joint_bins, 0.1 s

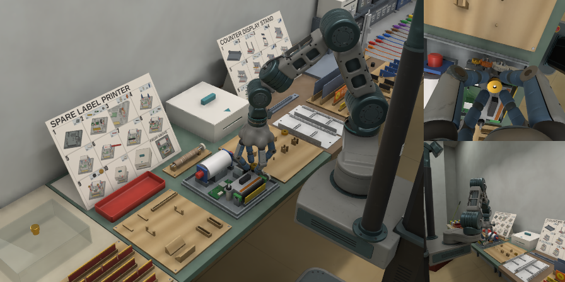R joints 63 -103 19 123 0 39 -107, 380 63 76, -1 0 -100, -84 54 1, 33, tips 0 -26 157, 26 0 158, 0 26 157, -26 0 157. Torso joints 578. Base. Camera -374 1217 1130, 51 -64 -58, -77 -64 2

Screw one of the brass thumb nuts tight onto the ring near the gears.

129 127 128 128 128 127 85 53 128 128 128 128 128 128 128 128 128 128 128 128 128 128 128 128
